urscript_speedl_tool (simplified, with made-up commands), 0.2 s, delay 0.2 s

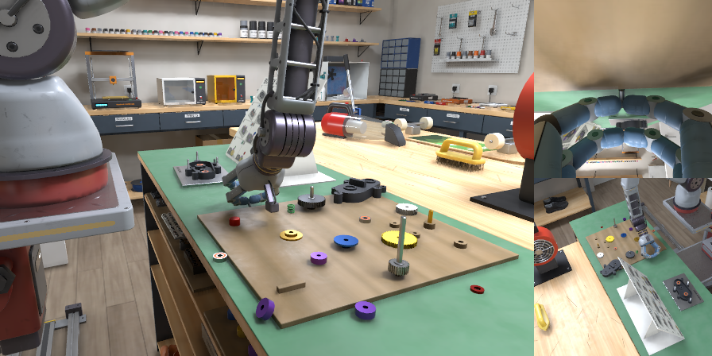R -47 264 809, -32 64 70, -91 -1 -41, 0, tips 18 -9 131, 18 8 131, -18 7 130, -18 -6 130. Base. Camera 289, 0 27 96, 100 0 0

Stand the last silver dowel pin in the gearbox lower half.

speedl(in_tool([0.002, -0.002, -0.008, 0.00, 0.00, 0.00]), a=5)
rq_move(254)
set_thumb([0.000, 0.000, 0.000])
set_index([0.000, 0.000, 0.000])
set_middle([0.000, 0.000, 0.000])
set_ring([0.000, 0.000, 0.000])
set_base([0.000, 0.000, 0.00])
